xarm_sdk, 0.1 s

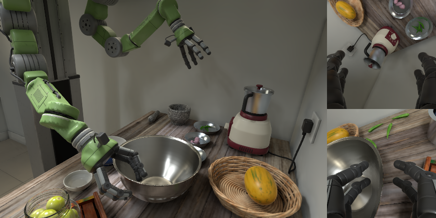R 576 -282 107, 81 11 -57, -7 -96 -28, 44, tips 18 -30 146, 18 30 146, -18 30 146, -18 -30 146. L 554 228 372, 61 4 -79, -56 73 -39, 126, tips 18 74 147, 18 -74 147, -18 -74 147, -18 74 147. Camera 816 -614 457, -41 84 -34, 89 45 4
right.set_servo_cartesian([576.4, -281.8, 107.4, -153.9, -50.5, -25.0])
right.set_gripper_position(294)
right.move_thumb(18.4, -29.8, 146.4)
right.move_index(18.4, 29.9, 146.3)
right.move_middle(-18.4, 29.5, 146.4)
right.move_ring(-18.4, -29.8, 146.3)
left.set_servo_cartesian([554.3, 227.8, 371.5, -153.6, 27.8, -129.4])
left.set_gripper_position(850)
left.move_thumb(18.4, 74.0, 146.6)
left.move_index(18.4, -74.1, 146.5)
left.move_middle(-18.4, -74.1, 146.5)
left.move_ring(-18.4, 74.1, 146.5)

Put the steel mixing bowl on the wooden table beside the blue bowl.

right.set_servo_cartesian([576.5, -280.0, 102.5, -153.9, -50.5, -25.0])
right.set_gripper_position(297)
right.move_index(18.4, 30.4, 146.3)
right.move_middle(-18.4, 29.9, 146.4)
right.move_ring(-18.4, -30.1, 146.4)
left.set_servo_cartesian([554.3, 228.0, 371.5, -153.6, 27.8, -129.4])
